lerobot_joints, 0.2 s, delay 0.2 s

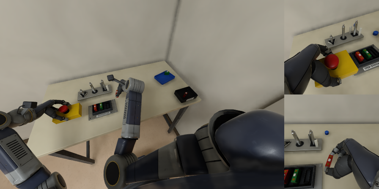R joints -71 56 76 104 -29 -71 9, 543 -20 98, 19 51 -84, 93 -36 -1, 22, tips 15 21 124, 15 71 125, 6 45 63, -10 43 56, -22 42 51. L joints 44 32 -20 103 46 -98 7, 492 266 100, 0 -45 -89, -100 0 0, 70, tips 16 -4 124, 24 -89 125, 6 -89 126, -10 -43 56, -22 -42 51. Torso joints 505. Base. Head -20 50. Camera 105 -25 562, 60 -22 -77, -34 -94 0
{"right_j1.pos": -71.0, "right_j2.pos": 56.1, "right_j3.pos": 75.8, "right_j4.pos": 104.4, "right_j5.pos": -29.4, "right_j6.pos": -71.4, "right_j7.pos": 9.3, "right_grip.pos": 23, "right_thumb_x.pos": 15.0, "right_thumb_y.pos": 20.9, "right_thumb_z.pos": 124.4, "right_index_x.pos": 15.2, "right_index_y.pos": 70.9, "right_index_z.pos": 125.1, "right_middle_x.pos": 6.3, "right_middle_y.pos": 44.6, "right_middle_z.pos": 62.6, "right_ring_x.pos": -10.1, "right_ring_y.pos": 42.7, "right_ring_z.pos": 56.3, "right_little_x.pos": -21.8, "right_little_y.pos": 41.9, "right_little_z.pos": 51.2, "left_j1.pos": 43.9, "left_j2.pos": 31.9, "left_j3.pos": -19.5, "left_j4.pos": 103.5, "left_j5.pos": 45.9, "left_j6.pos": -98.2, "left_j7.pos": 6.5, "left_grip.pos": 73, "left_thumb_x.pos": 15.6, "left_thumb_y.pos": -4.0, "left_thumb_z.pos": 124.5, "left_index_x.pos": 24.1, "left_index_y.pos": -89.1, "left_index_z.pos": 125.4, "left_middle_x.pos": 5.9, "left_middle_y.pos": -89.4, "left_middle_z.pos": 125.5, "left_ring_x.pos": -9.8, "left_ring_y.pos": -43.3, "left_ring_z.pos": 55.7, "left_little_x.pos": -22.2, "left_little_y.pos": -42.2, "left_little_z.pos": 51.0, "t1.pos": 504.9, "forward.pos": 0.0, "left.pos": 0.0, "turn_left.pos": 0.0, "pan.pos": -20.1, "tilt.pos": 49.9}

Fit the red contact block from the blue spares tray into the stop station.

{"right_j1.pos": -70.8, "right_j2.pos": 56.7, "right_j3.pos": 72.7, "right_j4.pos": 98.2, "right_j5.pos": -23.7, "right_j6.pos": -76.7, "right_j7.pos": 0.7, "right_grip.pos": 7, "right_thumb_x.pos": 16.0, "right_thumb_y.pos": 34.7, "right_thumb_z.pos": 121.4, "right_index_x.pos": 16.4, "right_index_y.pos": 57.9, "right_index_z.pos": 122.1, "right_middle_x.pos": 6.3, "right_middle_y.pos": 44.6, "right_middle_z.pos": 62.5, "right_ring_x.pos": -10.6, "right_ring_y.pos": 43.0, "right_ring_z.pos": 56.9, "right_little_x.pos": -21.5, "right_little_y.pos": 41.9, "right_little_z.pos": 51.1, "left_j1.pos": 43.9, "left_j2.pos": 31.9, "left_j3.pos": -19.5, "left_j4.pos": 103.5, "left_j5.pos": 45.9, "left_j6.pos": -98.2, "left_j7.pos": 6.5, "left_grip.pos": 57, "left_thumb_x.pos": 17.5, "left_thumb_y.pos": -39.1, "left_thumb_z.pos": 119.5, "left_index_x.pos": 22.1, "left_index_y.pos": -69.1, "left_index_z.pos": 124.4, "left_middle_x.pos": 6.0, "left_middle_y.pos": -73.1, "left_middle_z.pos": 122.5, "left_ring_x.pos": -9.8, "left_ring_y.pos": -42.8, "left_ring_z.pos": 55.8, "left_little_x.pos": -22.0, "left_little_y.pos": -42.2, "left_little_z.pos": 51.1, "t1.pos": 505.3, "forward.pos": -0.2, "left.pos": -0.2, "turn_left.pos": 0.0, "pan.pos": -20.1, "tilt.pos": 49.9}
